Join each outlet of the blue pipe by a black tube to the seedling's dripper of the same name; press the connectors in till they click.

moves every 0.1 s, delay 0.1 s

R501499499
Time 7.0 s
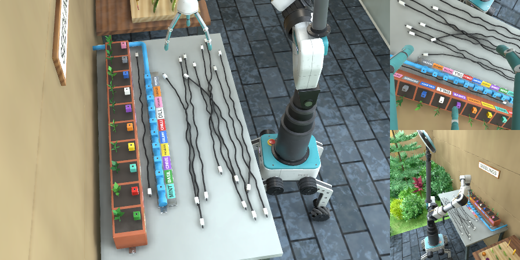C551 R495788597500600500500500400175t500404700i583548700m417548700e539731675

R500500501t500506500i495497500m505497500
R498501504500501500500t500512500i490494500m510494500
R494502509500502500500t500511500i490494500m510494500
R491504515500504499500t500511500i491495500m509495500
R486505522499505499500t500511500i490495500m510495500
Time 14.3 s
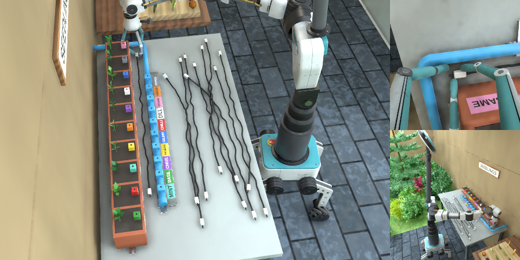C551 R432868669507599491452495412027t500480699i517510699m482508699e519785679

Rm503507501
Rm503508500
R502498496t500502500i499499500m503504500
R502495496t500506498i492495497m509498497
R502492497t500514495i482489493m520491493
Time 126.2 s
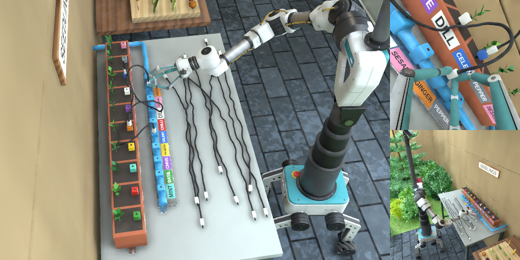C551 R450855604408534481466455583010t500488697i494508693m490505697e596816658

R501514500
R501516500
R501517500
R501519500
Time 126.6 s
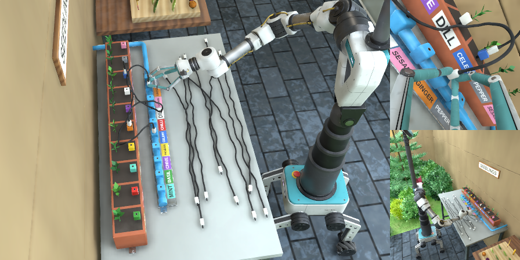C551 R450856604408533481467455583010t500490696i493510693m490506697e596818657

hold
hold
hold
R501506500t500543477i464465467m555468460
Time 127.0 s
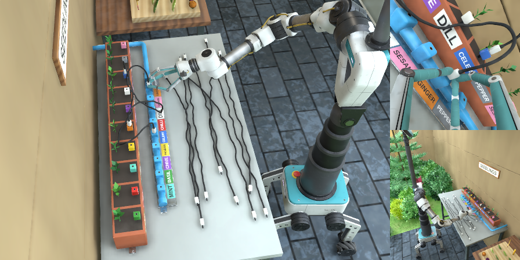C551 R450857604408533481467455583010t500490696i493510693m490506697e597820656

R501499500t500539480i467468472m551470465
R500497499t500537483i470469475m548472469
R501495499t500535484i473471477m546474471
Rt500534485i475472479m545475473
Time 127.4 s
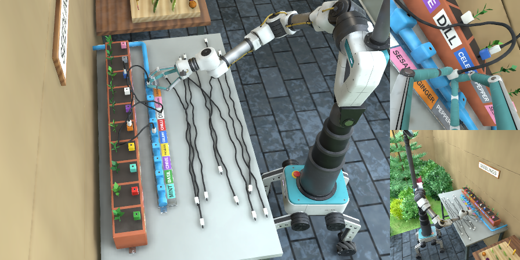C551 R450857604408534481466455583010t500489696i493509693m489506698e596818657

Rt500534485i476473480m544477474
Rt500533485i477474481m543478475
Ri477474482m542478476
Ri478475482
